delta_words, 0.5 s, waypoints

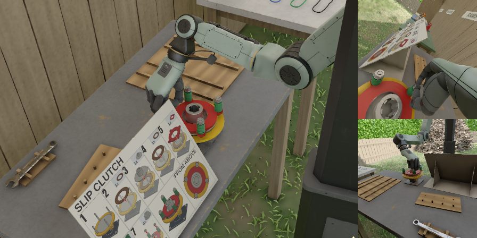R -96 1006 1092, -1 100 0, -73 0 -68, 7, tips 23 36 129, 24 72 132, 8 52 89, -13 48 79. Base. Camera 1149, -4 69 72, 100 6 0

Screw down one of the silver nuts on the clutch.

R near 1 ccw 21 tipright 1 close 7t501515493i502486492m500500493r500500494 B500500500
